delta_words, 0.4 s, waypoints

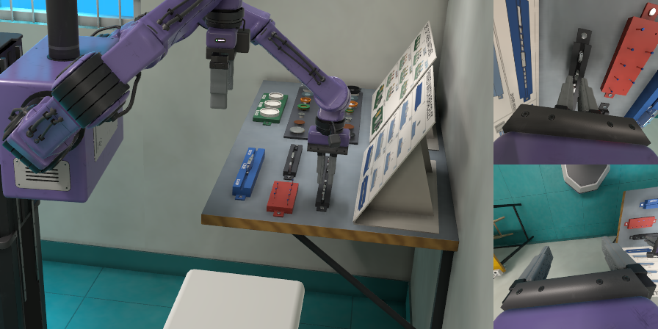R -28 476 1397, 0 100 0, 8 0 100, 94. L 218 820 1795, 0 100 0, -99 0 16, 14. Base. Camera 868, 1 40 91, 100 -3 0

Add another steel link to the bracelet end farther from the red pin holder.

R right 0 L down 16 near 2 tipaway 0 B500500500
